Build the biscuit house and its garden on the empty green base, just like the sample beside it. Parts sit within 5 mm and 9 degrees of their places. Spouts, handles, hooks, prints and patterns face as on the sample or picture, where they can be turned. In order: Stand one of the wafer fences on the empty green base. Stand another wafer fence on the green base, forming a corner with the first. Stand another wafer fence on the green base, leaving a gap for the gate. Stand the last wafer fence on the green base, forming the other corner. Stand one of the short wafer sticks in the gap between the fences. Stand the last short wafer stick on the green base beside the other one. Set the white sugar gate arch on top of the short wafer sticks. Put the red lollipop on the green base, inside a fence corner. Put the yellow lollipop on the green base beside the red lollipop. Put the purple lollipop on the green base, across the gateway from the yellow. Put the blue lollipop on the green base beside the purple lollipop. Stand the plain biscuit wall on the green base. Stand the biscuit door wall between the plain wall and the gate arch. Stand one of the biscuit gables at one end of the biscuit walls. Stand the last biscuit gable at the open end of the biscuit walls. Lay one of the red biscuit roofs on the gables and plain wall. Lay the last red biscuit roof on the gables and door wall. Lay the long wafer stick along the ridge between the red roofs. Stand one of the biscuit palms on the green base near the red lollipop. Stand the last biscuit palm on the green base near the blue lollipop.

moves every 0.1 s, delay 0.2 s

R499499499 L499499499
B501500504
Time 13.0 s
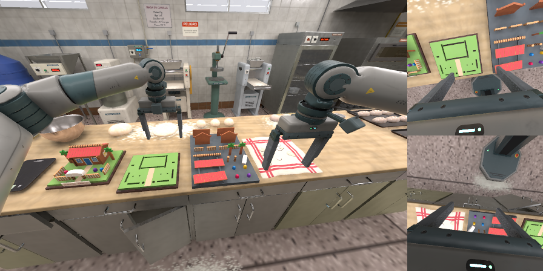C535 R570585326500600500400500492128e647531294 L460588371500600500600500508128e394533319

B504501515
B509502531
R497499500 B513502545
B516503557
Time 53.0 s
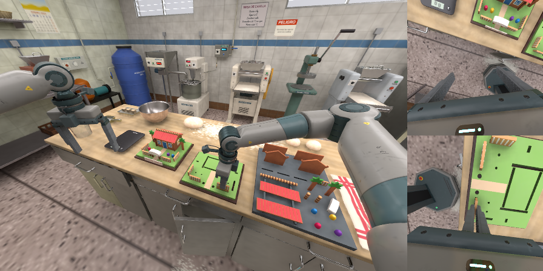C535 R525636341500600500538500592006e607549332 L400588349500600500600500508128e352539281

R501506499
R501505499
R501504499
hold
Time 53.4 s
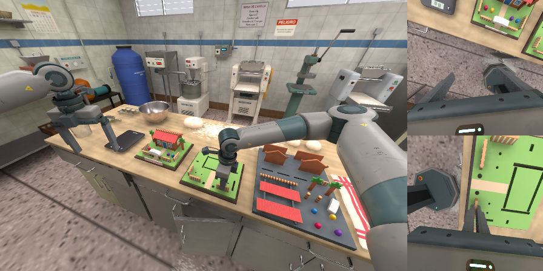C535 R525638341500600500538500592006e607550333 L400588349500600500600500508128e352539281

hold
hold
R501500499500500500511
hold
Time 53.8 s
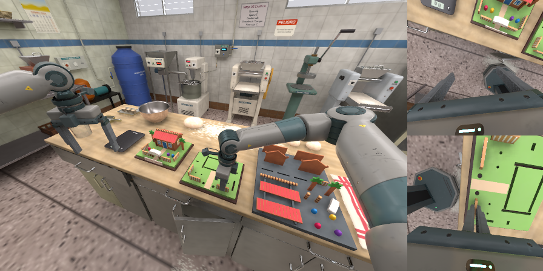C535 R525639341500600500538500592006e607551333 L400588349500600500600500508128e352539281

hold
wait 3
R500493499
R501485499
R502473499
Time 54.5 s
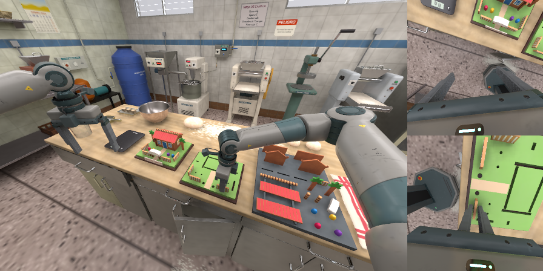C535 R525640341500600500538500592017e607551333 L400588349500600500600500508128e352539281

R506464499e506478495
R516456500e516473489
R528452501e527472482
R543455502e539477474
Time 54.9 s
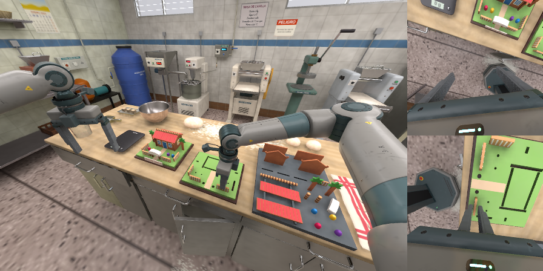C535 R525632341500600500538500592017e608547332 L400588349500600500600500508128e352539281

R553461503
R561470503
R565476503500500500507
R567482503
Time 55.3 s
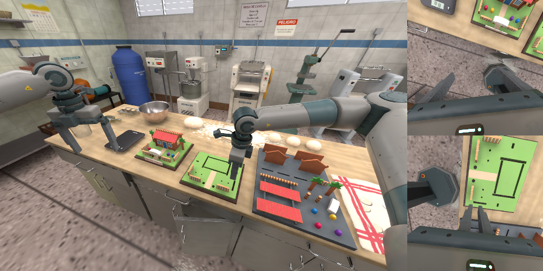C535 R537617342500600500538500592017e620538324 L400588349500600500600500508128e352539281

R567485504e546502457
R568487504
R568488504
R568488504
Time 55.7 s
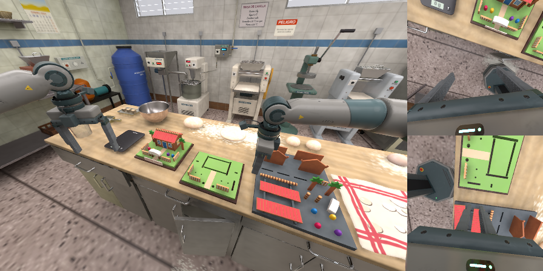C535 R559610344499600500538500592024e637538309 L400588349500600500600500508128e352539281

R568488504
R567488504
R567488504e522506464
R567488504
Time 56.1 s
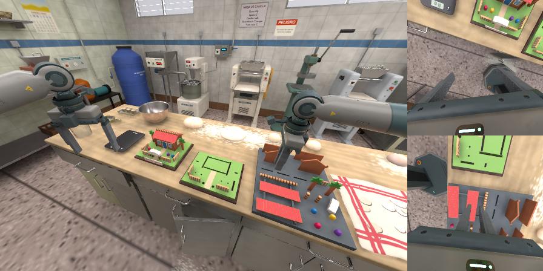C535 R582606346499600500538500592024e650541294 L400588349500600500600500508128e352540282

R567489503
R568491503
R568494504
R566503504
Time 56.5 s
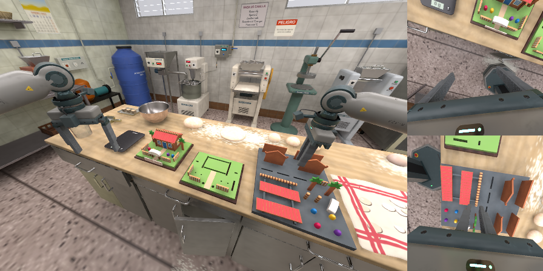C535 R605603347499600500538500592024e658544280 L400588349500600500600500508128e352540282

R563515504
R555529503
R547542502
R535551501
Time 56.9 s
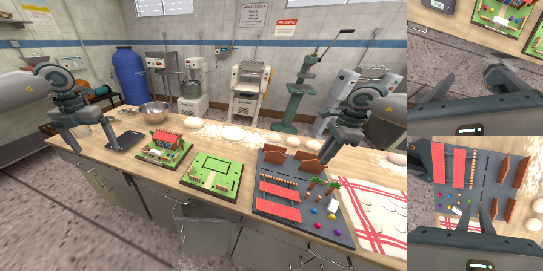C535 R627603349499600500538500592024e662548271 L400588349500600500600500508128e352540282

R524556501500499499500
R514552500
R508544500e499505503
R503532499e499503503
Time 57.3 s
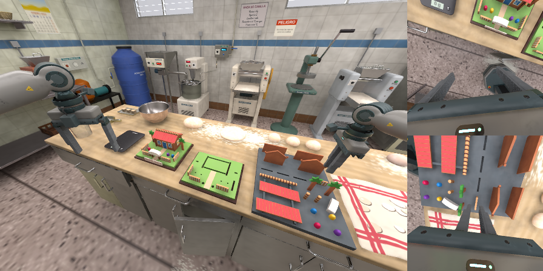C535 R641620350499600500538501592024e664553267 L400588349500600500600500508128e351540282

R500521499e498501503
R499512498
R499504499
hold
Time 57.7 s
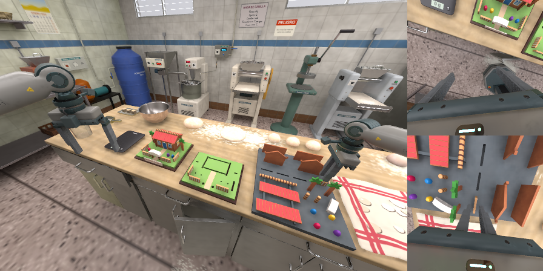C535 R643633350500600499538501593024e664555268 L400589349500600500600500508128e351540282

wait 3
R498498499
hold
R498498499
hold
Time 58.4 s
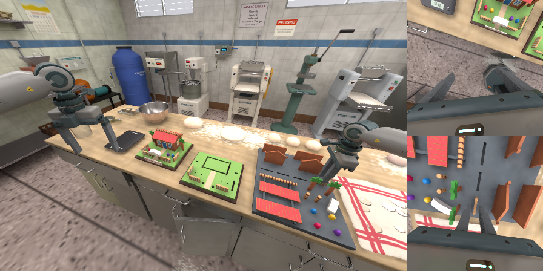C535 R643634350500600500538500593024e664555268 L400588349500600500600500508128e352540282

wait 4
R500503499
R500507499
R500513499
R500516499
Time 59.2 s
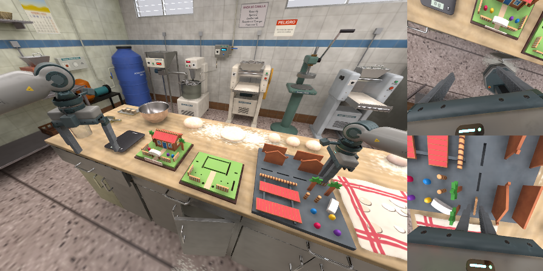C535 R643634350500600500538500593024e664555268 L400588349500600500600500508128e352540282

R500515499
R499511499
R499505499
hold
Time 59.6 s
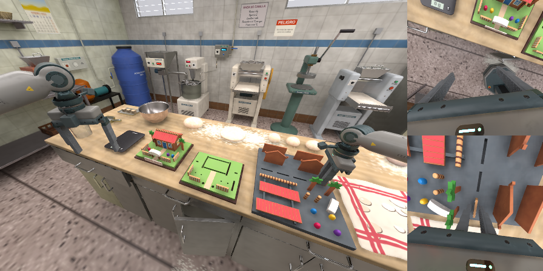C535 R643639350500600500538501593024e663556268 L400588349500600500600500508128e352540282

hold
R499499499500500500476
hold
hold
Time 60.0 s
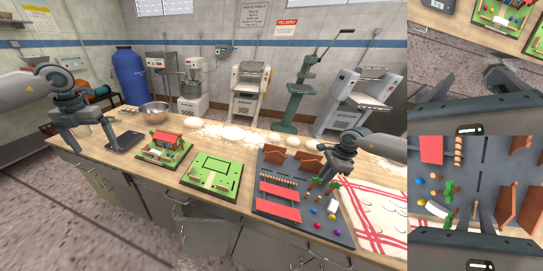C535 R643641350500600500538500593024e663556269 L400588349500600500600500508128e352540282

R500499499
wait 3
R499494499
R499487499
R499477499
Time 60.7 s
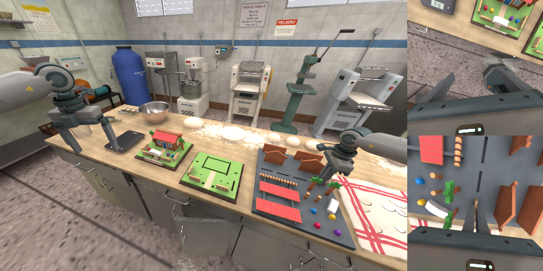C535 R643641350500600499538501593006e663556269 L400588349500600500600500508128e352540282

R499468499
R497455499500499500500
R494443499500498500500
R489435498500495500500
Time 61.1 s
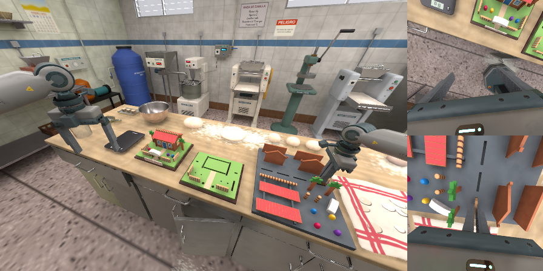C535 R643635350500600500538500593006e664555268 L400588349500600500600500508128e352540282

R482434498500493499500e496483508
R472440498500488499500
R463449498500485499500
R454464497499481500500
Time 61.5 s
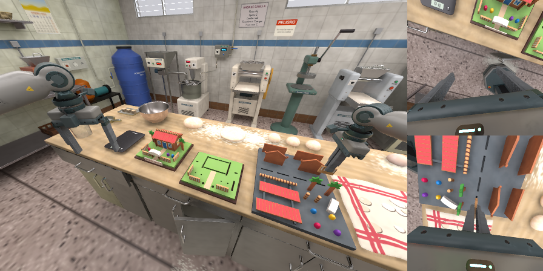C535 R640615350500600500533500594006e663552268 L400588349500600500600500508128e351540282

R449479497499478500500
R445494497499476501500
R444505497500476501500
R443513496500476501500
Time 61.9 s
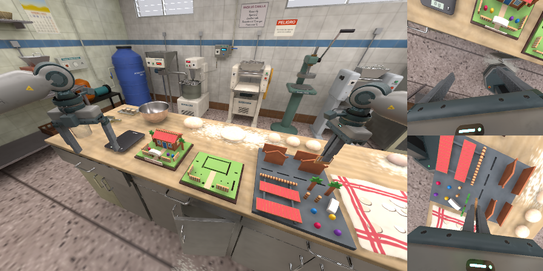C535 R626601349501600500513500599006e661547273 L400588349500600500600500508128e352539282

R443517496500476501500e486494528
R443519496500476501500
R443520497500476501500
R443520497500476501500
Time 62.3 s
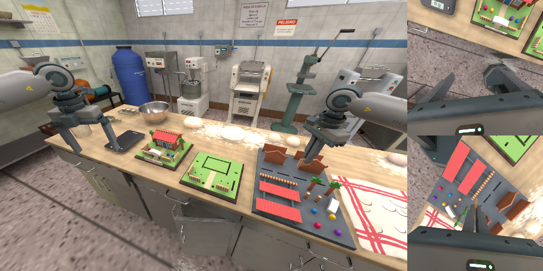C535 R607604349501600500485500599006e658545281 L400588349500600500600500508128e352539282

R443520497500476501500
R443520497500476501500e473497539
R443520497500476500500
R443519497500476500500
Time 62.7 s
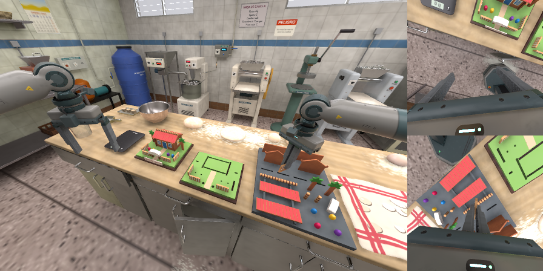C535 R588611348500600500457500591006e652544292 L400588349500600500600500508128e352539282

R443520496500475501500
R443520496500476501500
R444521497500476501500
R445522497500476501500e459505538
